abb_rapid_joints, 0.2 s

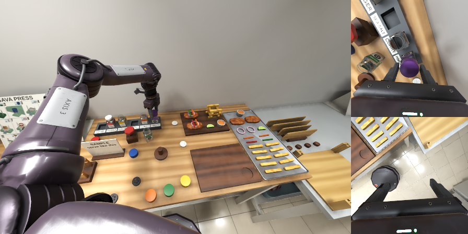R joints 7 130 -15 105 -72 37 103, 362 -506 269, 0 0 -100, 0 -100 0, 110. L joints 108 32 -136 60 -65 31 -152, 610 352 108, 0 0 -100, 100 -1 0, 56. Torso joints 766. Base. Head 20 44. Camera 133 27 620, 67 25 -70, 34 -94 0
T_ROB_R: MoveAbsJ [6.6,130.5,-15.0,105.0,-71.7,37.0,103.3], vmax, fine, tool0;
T_ROB_R: g_MoveTo 110.0;
T_ROB_L: MoveAbsJ [108.3,32.1,-136.1,60.0,-65.4,30.9,-152.0], vmax, fine, tool0;
T_ROB_L: g_MoveTo 56.3;
Set_torso [765.7];
Set_base [0.0,0.0,0.0];
Set_head [20.2,44.4];

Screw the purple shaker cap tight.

T_ROB_L: MoveAbsJ [105.9,33.0,-130.8,58.0,-69.2,27.9,-133.1], vmax, fine, tool0;
